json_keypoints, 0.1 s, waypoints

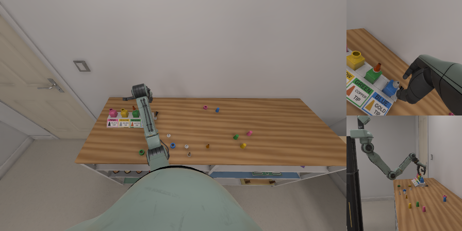R 680 249 153, 0 0 -100, 99 15 0, 23, tips 19 27 149, 20 86 150, 8 52 84, -13 49 78. Base. Head 5 50. Camera 107 7 758, 64 5 -77, 8 -100 0
{"arm": {"points": [680.0, 248.8, 273.1, 658.8, 246.1, 153.1, 701.2, 252.3, 153.1], "thumb": [19.4, 26.8, 148.6], "index": [19.7, 85.6, 150.0], "middle": [8.0, 51.9, 84.0], "ring": [-13.4, 48.8, 78.1]}, "base": [0.0, 0.0, 0.000], "head": [0.080, 0.879]}

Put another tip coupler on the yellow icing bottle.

{"arm": {"points": [674.7, 243.8, 277.8, 653.0, 240.3, 157.9, 695.5, 246.8, 157.8], "thumb": [19.6, 26.4, 148.6], "index": [19.8, 85.3, 149.5], "middle": [8.0, 52.0, 85.5], "ring": [-13.4, 49.0, 78.3]}, "head": [0.082, 0.880]}
